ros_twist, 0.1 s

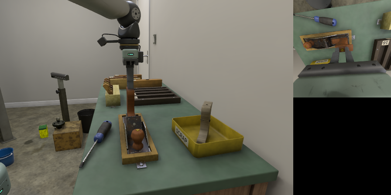R 515 281 152, 0 0 -100, 2 100 0, 19. Camera 464 -307 287, 17 94 -30, 98 -18 0

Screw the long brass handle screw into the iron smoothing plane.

twist: {linear: {x: 0.000, y: 0.000, z: 0.000}, angular: {x: 0.00, y: 0.00, z: 0.00}}
gripper: {position: 0.019}
